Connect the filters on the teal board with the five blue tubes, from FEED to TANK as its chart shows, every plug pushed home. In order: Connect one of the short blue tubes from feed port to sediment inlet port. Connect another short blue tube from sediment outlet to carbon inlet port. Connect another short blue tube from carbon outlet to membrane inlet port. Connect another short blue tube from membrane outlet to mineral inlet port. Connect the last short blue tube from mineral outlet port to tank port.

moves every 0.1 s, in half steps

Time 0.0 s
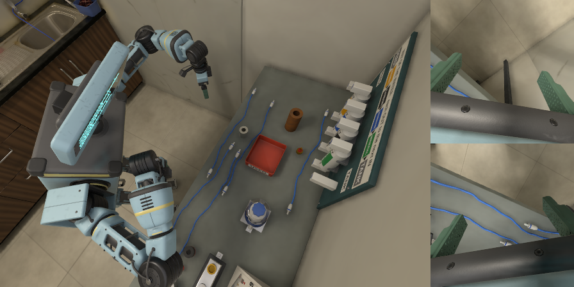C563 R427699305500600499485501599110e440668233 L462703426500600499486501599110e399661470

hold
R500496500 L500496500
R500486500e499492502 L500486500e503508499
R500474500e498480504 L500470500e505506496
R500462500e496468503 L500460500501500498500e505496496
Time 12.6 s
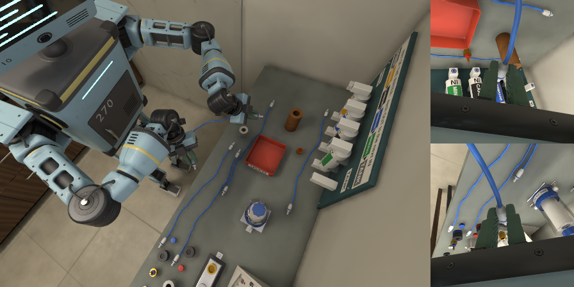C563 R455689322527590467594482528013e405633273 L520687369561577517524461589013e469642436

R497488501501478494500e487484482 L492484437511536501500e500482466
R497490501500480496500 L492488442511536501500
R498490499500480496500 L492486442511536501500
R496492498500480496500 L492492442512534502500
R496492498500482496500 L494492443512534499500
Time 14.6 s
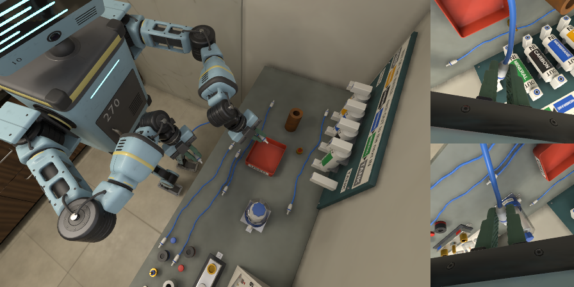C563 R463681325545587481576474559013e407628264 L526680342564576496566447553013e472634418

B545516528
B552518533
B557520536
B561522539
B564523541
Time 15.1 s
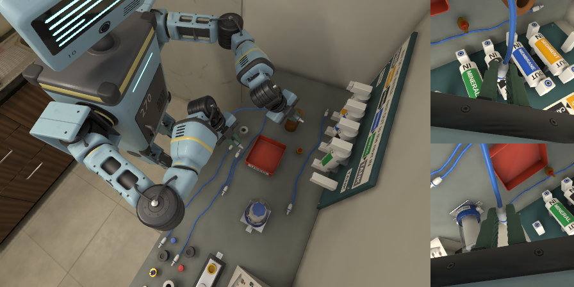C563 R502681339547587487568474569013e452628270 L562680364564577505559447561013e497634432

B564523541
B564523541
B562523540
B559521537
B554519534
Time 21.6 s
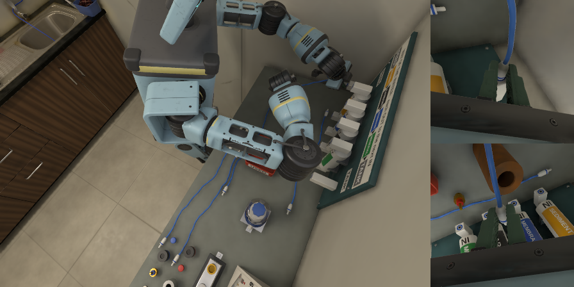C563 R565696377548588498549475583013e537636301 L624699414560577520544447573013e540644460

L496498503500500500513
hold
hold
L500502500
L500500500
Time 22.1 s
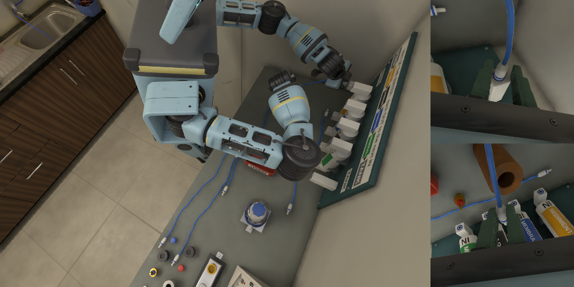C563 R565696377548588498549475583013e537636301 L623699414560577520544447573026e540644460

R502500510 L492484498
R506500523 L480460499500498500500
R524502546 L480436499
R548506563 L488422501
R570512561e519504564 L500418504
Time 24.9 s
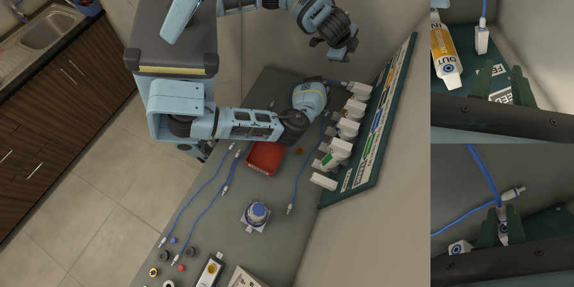C563 R603725396547588499549475583013e540652333 L608657411560577520543447573026e541623468

R512502486
R514500491
R514498491
R513500493
R514500491
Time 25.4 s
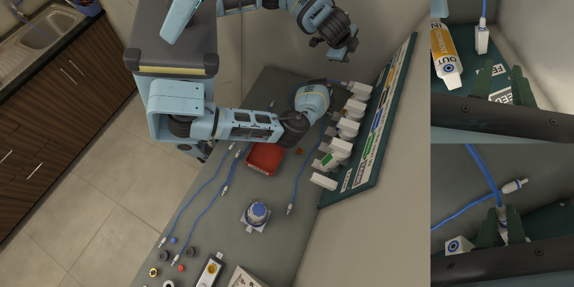C563 R606726394546589500549475583013e540652333 L608657411560577520543447573026e541623468

R510500494
hold
hold
hold
R515500488
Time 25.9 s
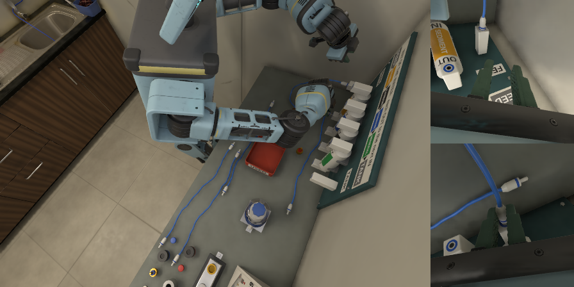C563 R607726393546589500549475583013e540652333 L608657411561577520543447573026e541623468

R524500479
R527500474
R533502467
R537502463
R535502462
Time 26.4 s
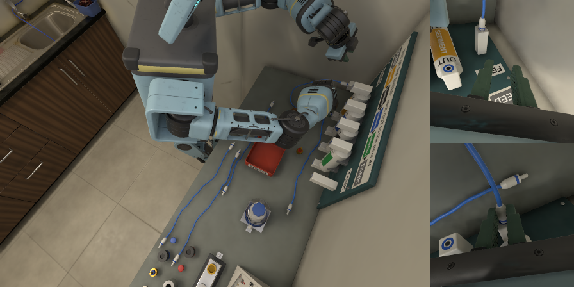C563 R609726392544590503548474584013e540653332 L608656411561577520543447573026e541623468

hold
R535500464
R525500474
R515500485
R507500495e502492510
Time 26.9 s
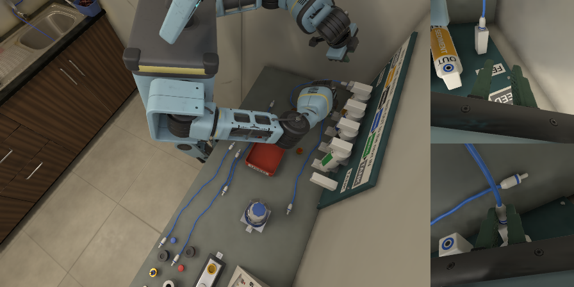C563 R609726392545589502548474584013e540653332 L608656411561577520543447573026e541623468

R500500500
R499500502
hold
hold
hold
hold
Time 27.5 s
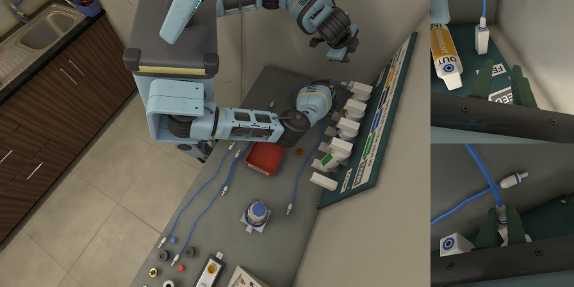C563 R609726392547588499549475583013e540652333 L609657411560577520543447573026e541623468

R499500502500500500513
hold
hold
hold
R496490498 L498496499498496499500
R490474497500502500500 L492490498495490497500
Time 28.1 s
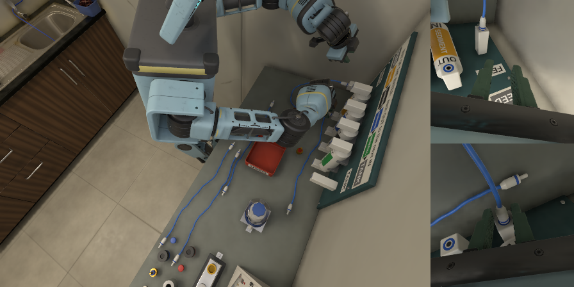C563 R608725393547589500549475583026e540652333 L608657411560577521542447574026e541623468

R480462490 L488484496494482495500e499488493
R469458477502504501500 L487482495490476493500
R460466459502508501500 L487486495488472492500
R454480445500510500500 L490490497488470492500
R449492442499512502500e490488432 L492496498488470492500
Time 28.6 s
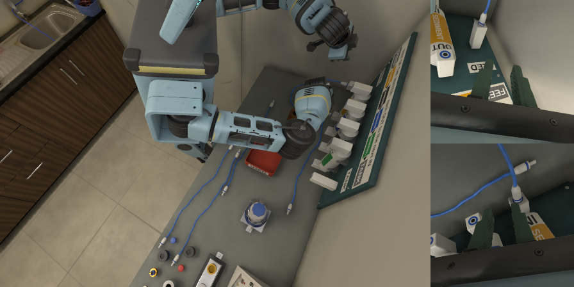C563 R599716384547588498553474580026e540647319 L605653410560575527521452585026e541622465

R448494444501512503500e489488438 L492498498488472494500
R453490456501514503500e487490451 L492498498489472494500
R464488470500514500500e491494470 L492496498490474493500
R476490481500514500500 L493498496492478494500
R481496484501512503500 L494500499495484497500
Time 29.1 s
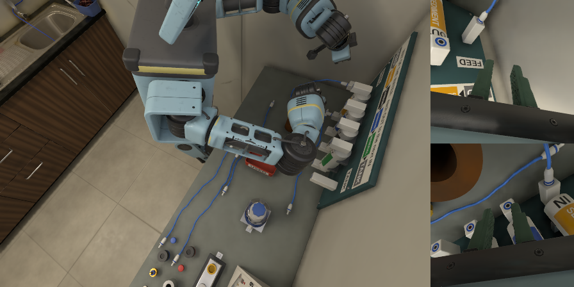C563 R588714374546589492563474573026e538645307 L603652409557575534497460592026e541623460

R489496487 L496496500496492498500
R494498495500502500500
hold
R500502500
hold
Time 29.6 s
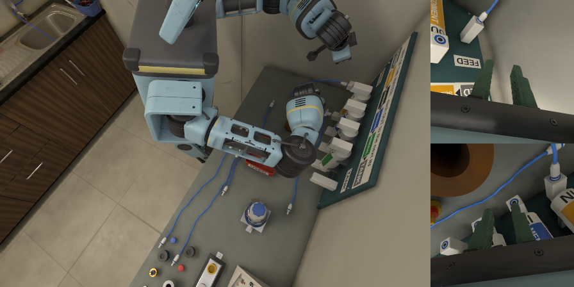C563 R587713372545589491566474571026e537645306 L602652409556575535493462592026e541623460

hold
B500500499
B500500493
B499500482
B497501470
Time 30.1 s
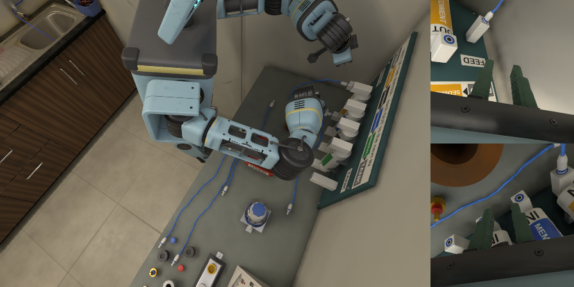C563 R586713367544589490568474569026e535645304 L603652404557575533496462592026e542623458

L499500497 B495501458
B494501448
B494502439
B493502432
B493502426
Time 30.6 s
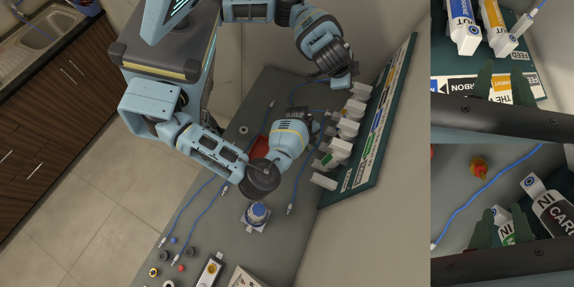C563 R573713340541589480581474552026e511645291 L597652372563575520517462591026e550623439

B493502424
B492502423
B492502425
B493502428
B493502433
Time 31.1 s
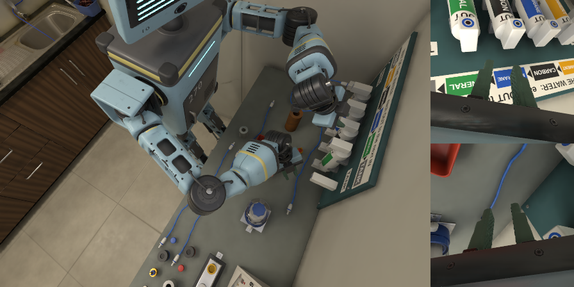C563 R548713311534589470593474527026e475645280 L580652335566575502541462583026e554623412

B494502441
B495502450
B496501460
B497500472
B498500484
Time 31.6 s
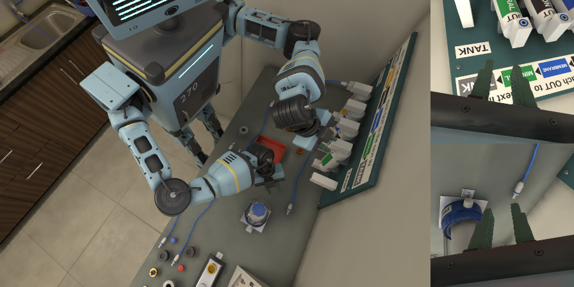C563 R532713298529589465596474513026e452645279 L567652317566575491554462575026e552623395

hold
hold
hold
hold
hold
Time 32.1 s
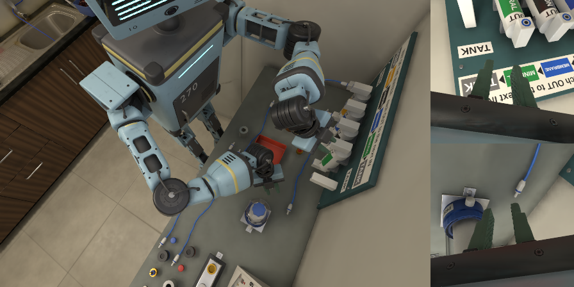C563 R531713298529589465596474512026e451645279 L567652316566575491554462575026e552623395

R504504500500502500500 L502514519498498499500
R512506499500504500500 L506532541497494501500e527510534
R517508502500506500500 L512554560497492501500e537512551
R517506502500510500500 L512566572497492501500e539510559
R512506499502512501500 L512574576495490502500e539514563
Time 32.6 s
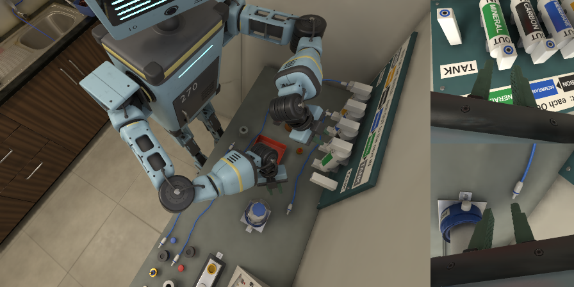C563 R534715298526589463596474506026e454646282 L569664330566575493549464579026e559625404

R508504497502512501500 L515574575495486502500e533524562
R505502494500514500500 L519574577492482503500e530538560
R506500489501514498500 L523570577490480502500e526542563
R503500486503514499500 L526566576488474501500e521542560
R504496484502516501500 L529556571486470502500
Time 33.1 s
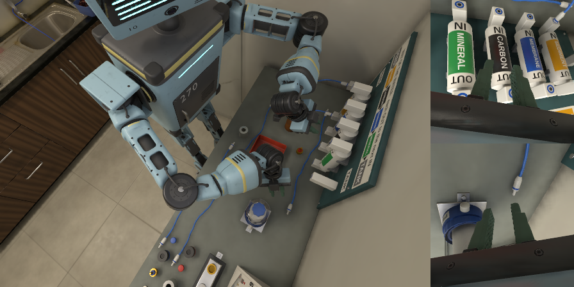C563 R536715295521590461596474493026e456647283 L575682350566575498533473590026e567634421

R504498484502516501500 L525550565486468502500
R504500484500514500500 L524540558486468502500
R504496484500514500500 L523528548486468502500
R505496487500512500500 L519522541485466503500
R506498489500512500500 L516516535486466502500e502512522
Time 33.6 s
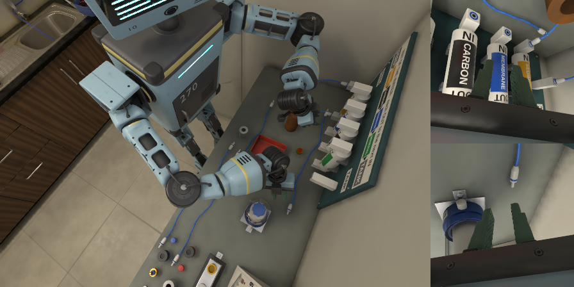C563 R537715291516590459595475481026e458647285 L581692364564577508504487599026e569643433

R507498490503512499500 L513512531486466502500e502508519
R509498491503512499500 L511506526486468502500
R508498493500510500500 L510504523484468501500
R509502496500510500500 L508502520484468501500
R512502495500510500500 L506498519486468502500e503496508
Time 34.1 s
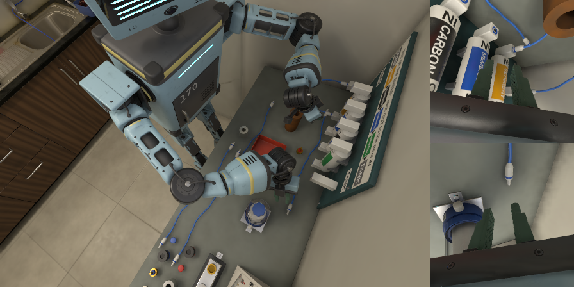C563 R540714290512591459592475471026e461648287 L584693371559579515474501596026e569645437

R513502496500510500500 L503496515486468502500e504482505
R514502498500510500500 L501494512484466501500e505476503
R515502501500508500500 L499492511485466503500e504476500
R514506503502508501500 L497490510485468503500e504476502
R515508501502510501500 L495488509486468502500e504478502
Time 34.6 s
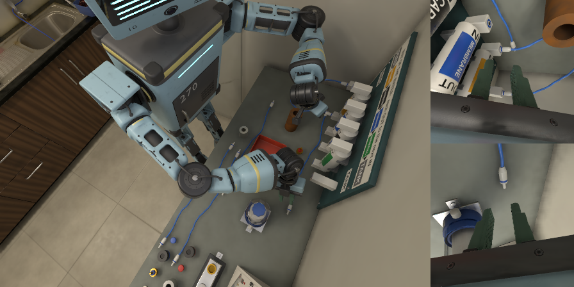C563 R543715289508591459589476462026e466648292 L584691374552583521445513583026e570640438

R519510503500510500500 L494486508486468502500e504488502
R518516505500508500500 L492488507486468502500e501498503
R520518506501508498500 L492486507484468501500
R521522504501508498500 L490488511484468501500
R516532504500508500500 L490498515487472503500
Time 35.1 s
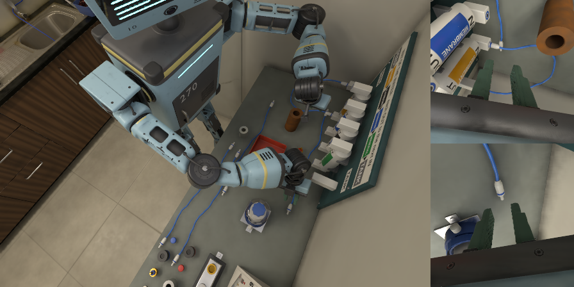C563 R549721290504591459586476455026e472651299 L581688377544587523423522560026e571639439

R512534502 L495502518490480502500
R509532500500502500500 L500504518493486501500
R504520497500502500500 L500504513
R501506498 L500502504500498500500
hold
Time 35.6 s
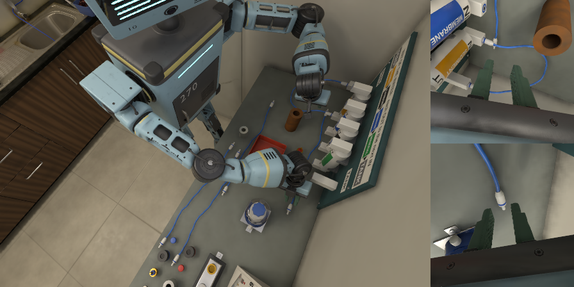C563 R550726290503591459585476453026e474654305 L581688380541588523418524552026e571640443

hold
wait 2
R502500501 L501500503
R501500503
R501500503
hold
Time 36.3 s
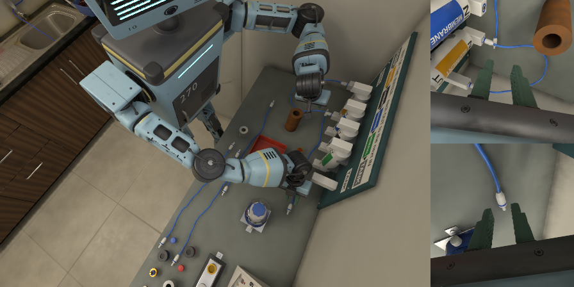C563 R550726291503591459585476453026e475654305 L581688380541588524418524552026e571640443

hold
R499510497
R497522494500498500500
R495532488
R497534485500498500500
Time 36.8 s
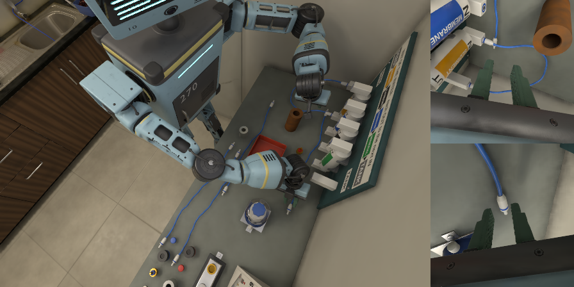C563 R550731289504591459585476454026e474656306 L581688380541588524418524552026e571640443

R500532487
R504526488 L502500501
R505518491
R504512493
hold
